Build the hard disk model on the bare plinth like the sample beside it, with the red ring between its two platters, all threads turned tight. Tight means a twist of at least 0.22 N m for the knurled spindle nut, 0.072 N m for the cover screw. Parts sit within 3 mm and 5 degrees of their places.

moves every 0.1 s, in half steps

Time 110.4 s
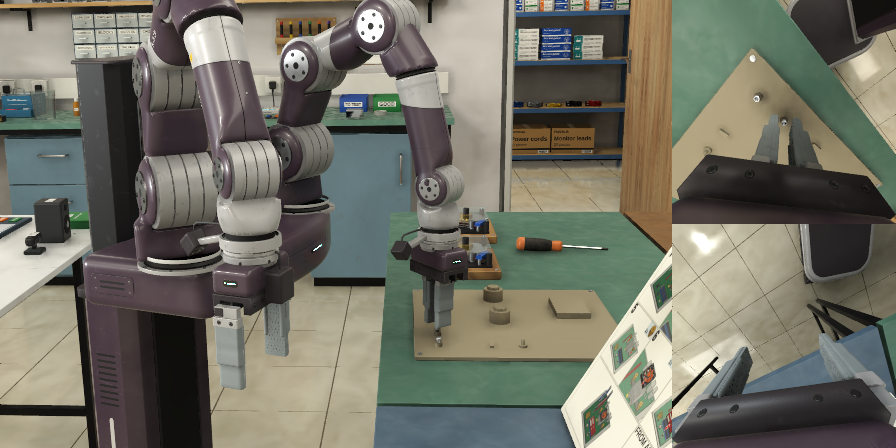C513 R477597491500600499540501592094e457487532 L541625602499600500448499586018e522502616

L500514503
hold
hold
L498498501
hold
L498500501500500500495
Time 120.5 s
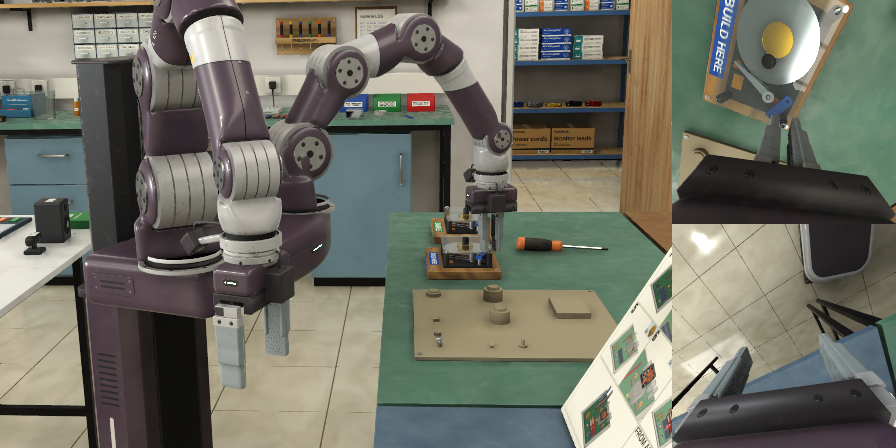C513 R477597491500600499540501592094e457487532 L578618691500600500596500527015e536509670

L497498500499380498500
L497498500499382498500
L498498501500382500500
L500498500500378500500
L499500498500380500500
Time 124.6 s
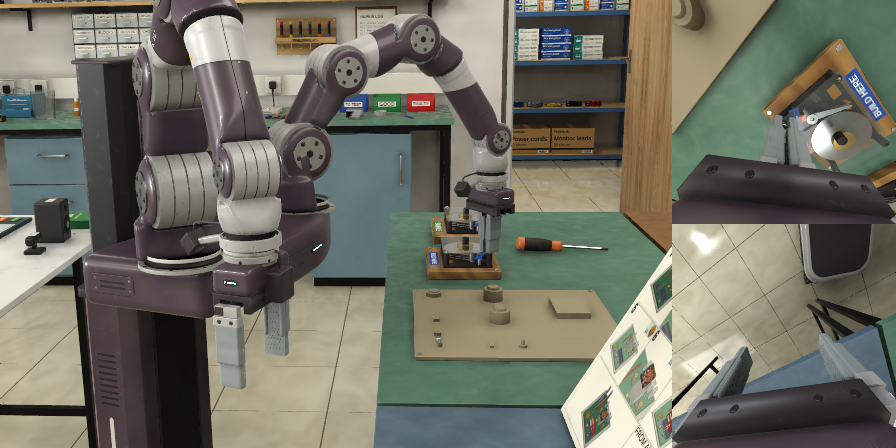C513 R477597491500600499540501592094e457487532 L577619691499600500447500585008e536509670

L502498499500622500500
L502498499500622500500
L502498499500620500500
L502498499500620500500
L502498499499622498500
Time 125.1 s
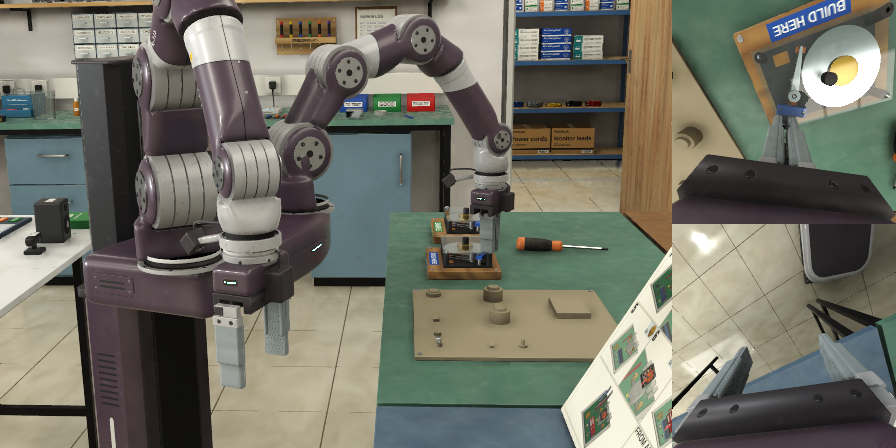C513 R477597491500600499540501592094e457487532 L577619691499600500563501578008e536509670

L502498499499620498500
L502498499502618499500
L500498497502622499500
L500498497500620500500
L500498497500622500500
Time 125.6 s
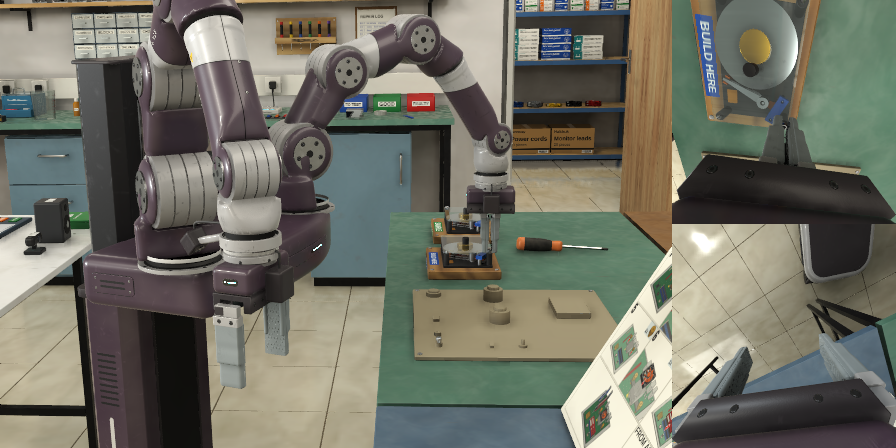C513 R477597491500600499540501592094e457487532 L577619691499600500597501477008e536509670

L500498497500620500500
L500498497500610500500
L499498498499570498500
L499498498499526498500
hold
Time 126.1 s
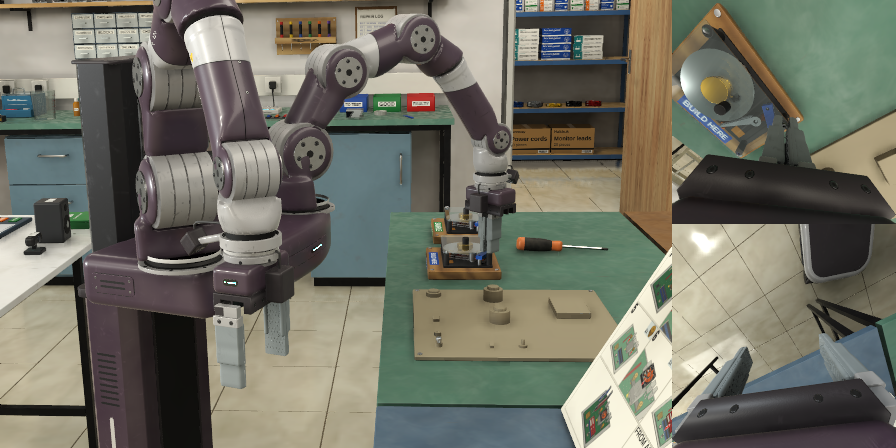C513 R477597491500600499540501592094e457487532 L577619691500600500564500423008e536509670

hold
L499498498500500500510
L499498498500500500507
L499498498500490500500
L500498500500450500500
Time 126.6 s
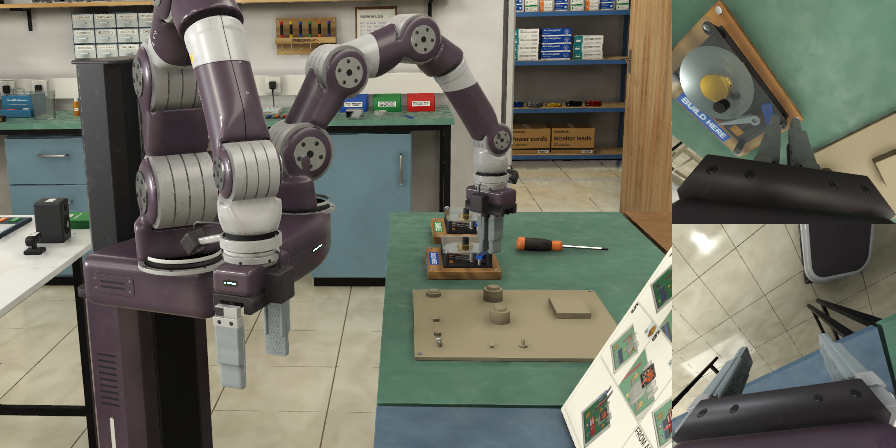C513 R477597491500600499540501592094e457487532 L577619691500600501569501428015e536509670

L498498501500406500500
L498498501499384498500
L497498500499380498500
L497498500500380500500
L499498498500380500500
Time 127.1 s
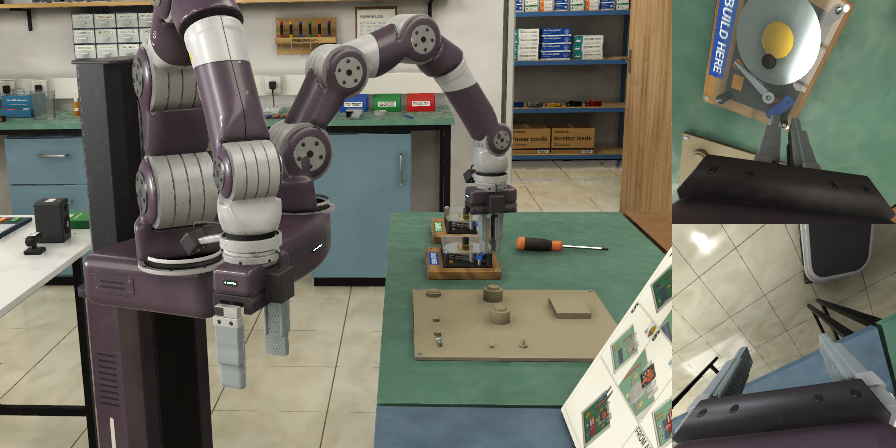C513 R477597491500600499540501592094e457487532 L577619691500600500597500526015e536509670

L500498500499380498500
L498498501499380498500
L497498500498382501500
L497498500498378501500
L498498501500380500500
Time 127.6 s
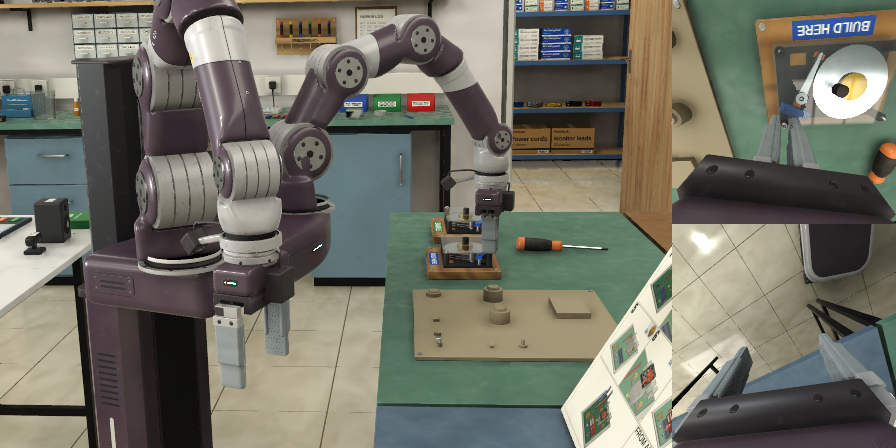C513 R477597491500600499540501592094e457487532 L577619691499600500519500598015e536509670

L498498501500378500500
L499498498499380498500
L499498498499380498500
L497498500500380500500
L498498501500382500500
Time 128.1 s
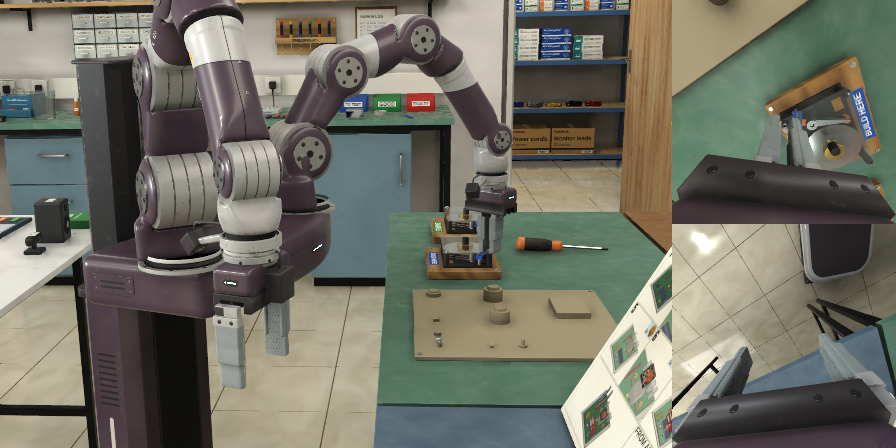C513 R477597491500600499540501592094e457487532 L577619691499600500420499560015e536509670

L498498501500378500500
L497498500499380498500
L499498498499382498500
L499498498500380500500
L498498501500380500500
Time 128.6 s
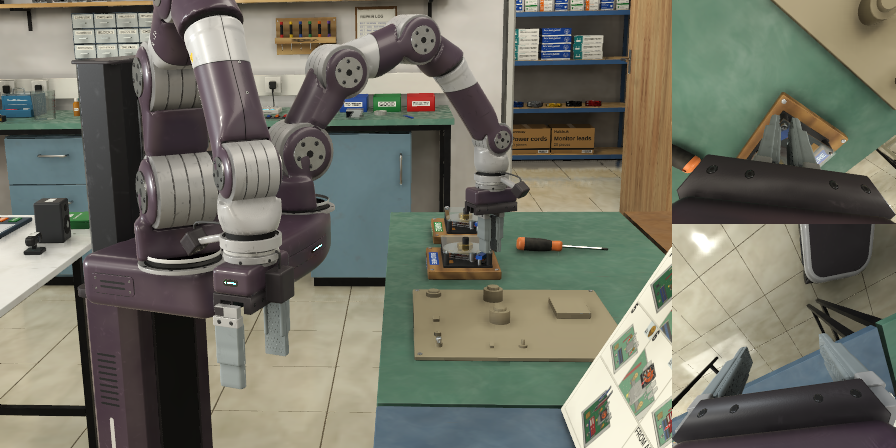C513 R477597491500600499540501592094e457487532 L577619691499600500411499455015e536509670

L498498501500380500500
L497498500500378500500
L499498498502380499500
L500498500502380499500
L498498501499388498485
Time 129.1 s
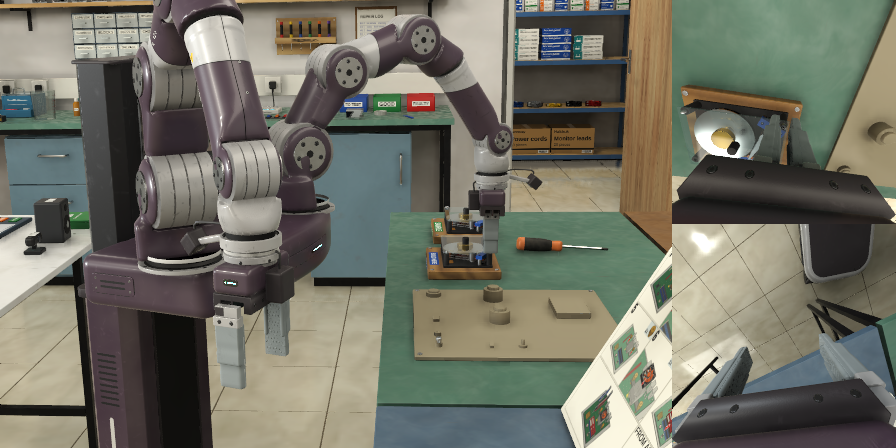C513 R477597491500600499540501592094e457487532 L578619691499600500500500400015e536509670

L497498500499430498500
L497498500500474500500
hold
hold
hold
L499498498500550500500
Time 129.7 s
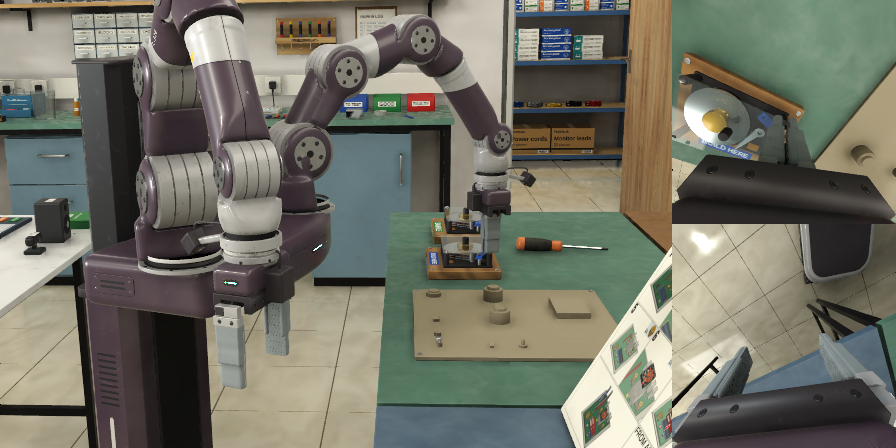C513 R477597491500600499540501592094e457487532 L577619691500600500521500402008e536509670

L499498498500598500500
L499498498500618500500
L497498500500620500500
L497498500500620500500
L498498501500620500500
